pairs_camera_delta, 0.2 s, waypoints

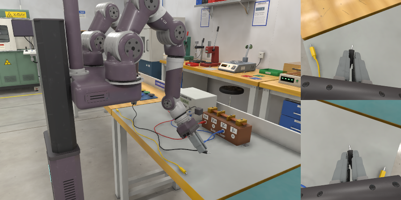R 205 193 893, 54 83 -13, -50 19 -85, 12. L -107 13 1475, -1 50 87, 99 13 -6, 12. Base. Camera 526, 0 -96 -30

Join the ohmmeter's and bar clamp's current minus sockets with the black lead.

R: position x=+15 y=-10 z=+18 rotation rx=-1.3 ry=-8.7 rz=-2.4 grip=-12 | L: position x=+30 y=+0 z=-10 rotation rx=+0.5 ry=+8.2 rz=+4.0 grip=-12 | base forward=+0 left=+0 turn_left=+0.0
